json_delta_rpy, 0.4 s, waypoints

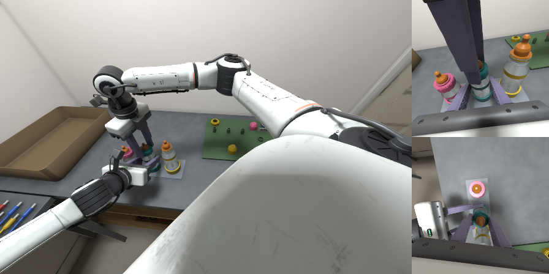R 520 -147 125, 1 -1 -100, 38 -92 1, 48. L 520 -146 64, 48 -66 -57, -81 -59 0, 52. Base. Head -47 45. Camera 125 -59 528, 48 -51 -71, -73 -68 0

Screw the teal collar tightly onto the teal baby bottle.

{"right": {"position": {"x": 0.0, "y": -0.3, "z": -0.1}, "rotation": {"roll": 0.9, "pitch": 0.1, "yaw": -42.9}, "grip": 0.34}, "left": {"position": {"x": 0.0, "y": 0.0, "z": 0.1}, "rotation": {"roll": 0.0, "pitch": 0.0, "yaw": 0.1}, "grip": 0.36}, "base": {"forward": -0.2, "left": 0.0, "turn_left": 0.0}, "head": {"pan": 0.1, "tilt": 0.0}}
